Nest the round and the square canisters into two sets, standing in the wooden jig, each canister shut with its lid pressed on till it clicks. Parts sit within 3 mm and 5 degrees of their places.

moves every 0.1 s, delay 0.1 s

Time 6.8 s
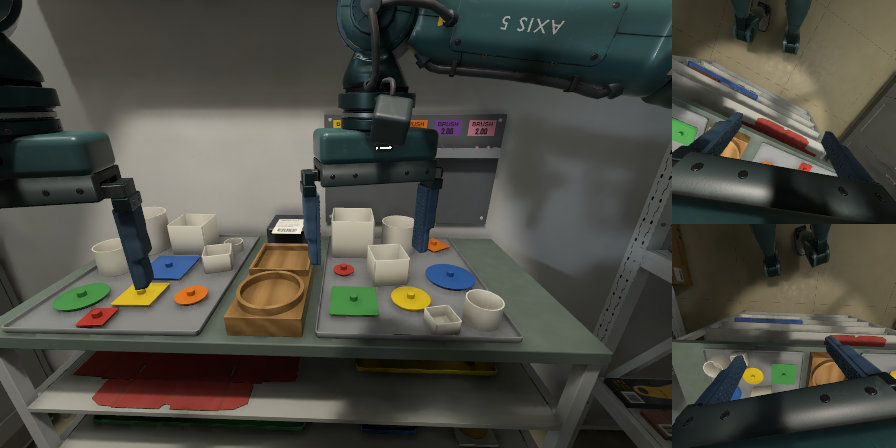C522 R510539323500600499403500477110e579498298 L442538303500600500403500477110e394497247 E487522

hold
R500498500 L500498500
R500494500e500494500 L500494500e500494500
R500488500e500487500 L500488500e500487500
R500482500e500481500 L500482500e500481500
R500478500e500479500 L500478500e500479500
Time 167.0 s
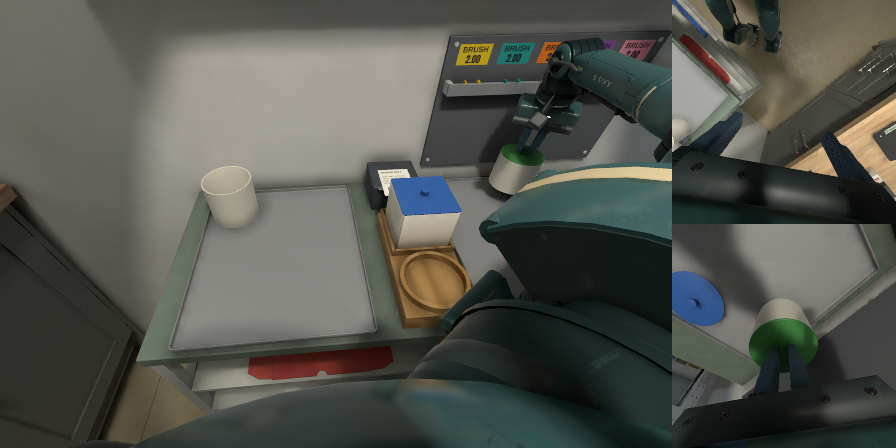C546 R613595404511598519412501547013e601539319 L399527240500600500424500435110e390501172 E460545

hold
hold
hold
R499493500
R498485500500499500500
R492474499500498500500
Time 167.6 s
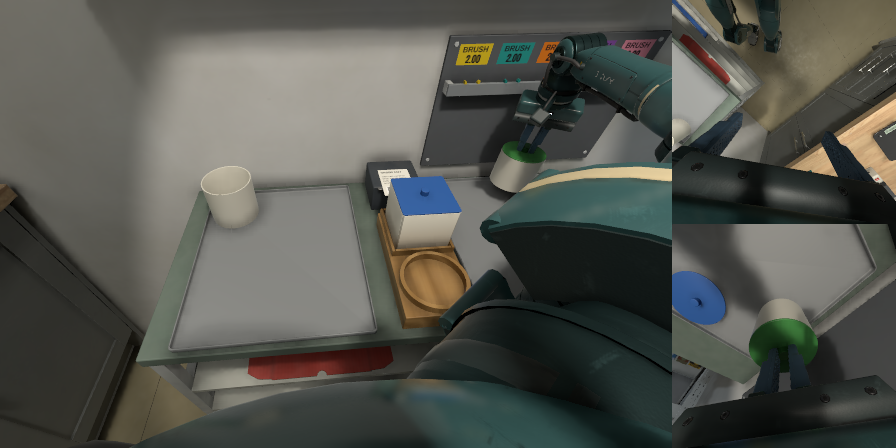C546 R613593404511598519412501547013e601539319 L399527240500600500424500435110e390501172 E460545

R484467498501497500500
R470469498501497500500
R458478497500496500500
R450487497500495500500
R448494496500495500500
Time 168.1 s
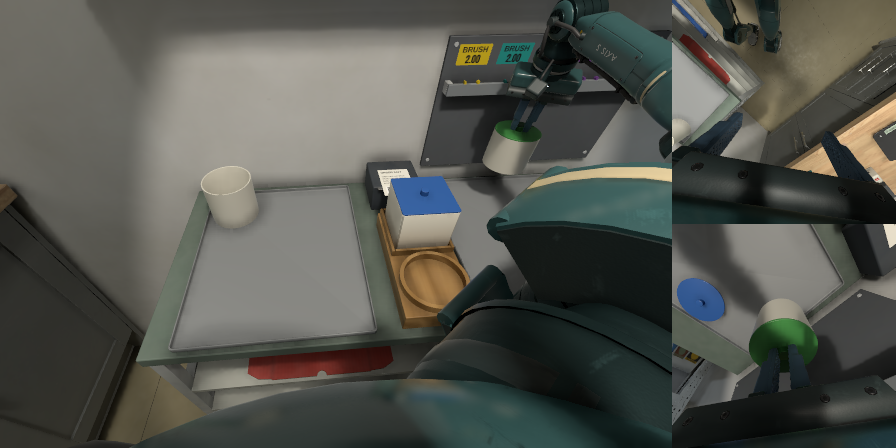C546 R598580403510597520409501541013e601538318 L399527240500600500424500435110e390501172 E460545

R447497495500495500500
R447498495500494500500
R447498496500493501500
R447497496500494501500
R447497496500494500500
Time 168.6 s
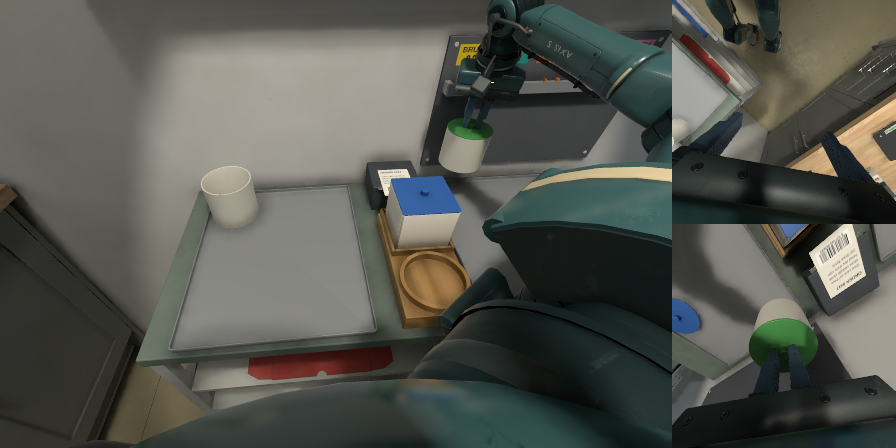C546 R569578401508597522405501531013e597538324 L399527240500600500424500435110e390501172 E460545

R447497495500493500500
R447497496500493500500
R447497496500493500500
R447497496500493500500e476496518 Le500500500
R447497495500493500500
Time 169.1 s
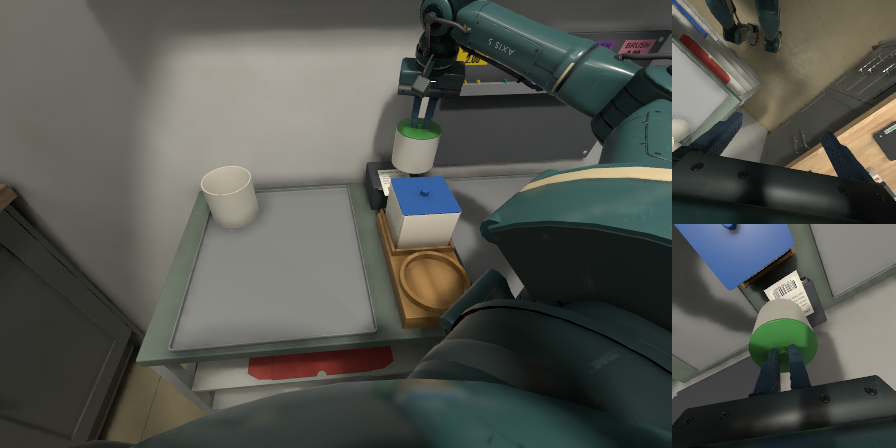C546 R541577399505597522402501519013e586538333 L399527240500600500424500435110e390501172 E460545

R447496496501492500500
R447497496500492500500
R447497496500493500500
R447497495500493501500
R447497495501493501500
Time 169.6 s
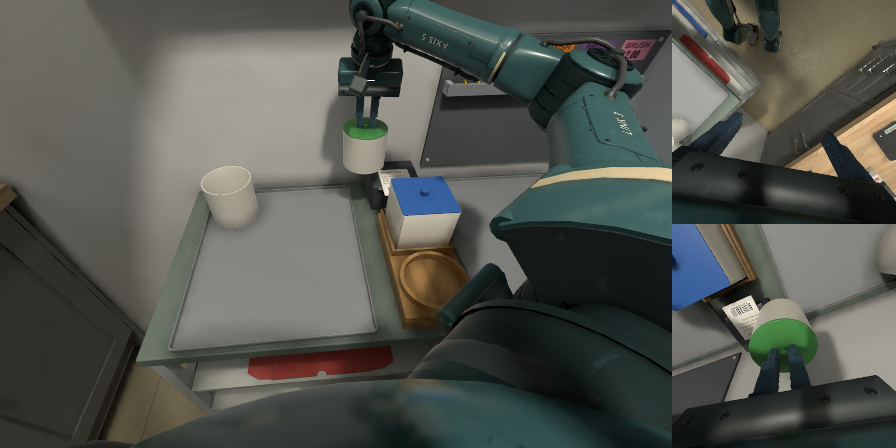C546 R512576397503597523400501505013e568537342 L399527240500600500424500435110e390501172 E460545

R448497496501493500500
R447497496500494500500
R447496495500494500500e458493507
R447496495501494500500
R447496496501494500500
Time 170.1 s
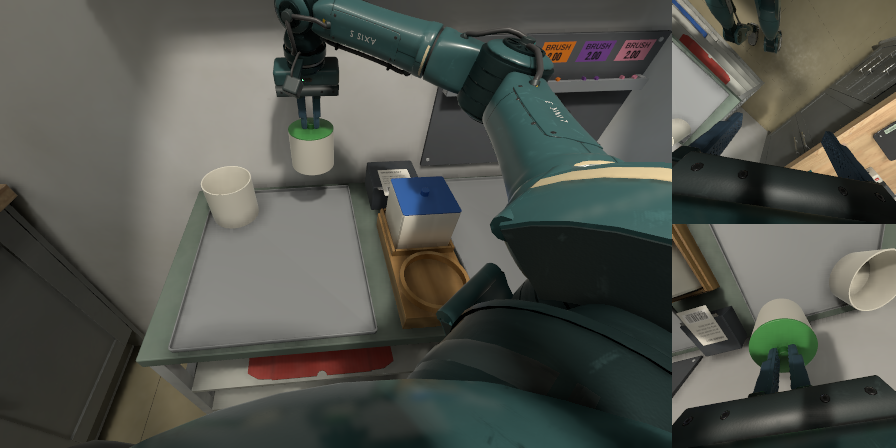C546 R483575394500597523400501493013e545534347 L399527240500600500424500435110e390501172 E460545

R447497496500494500500
R447497496500495501500
R447497495501495501500
R449497495501496500500
R455497496501496500500
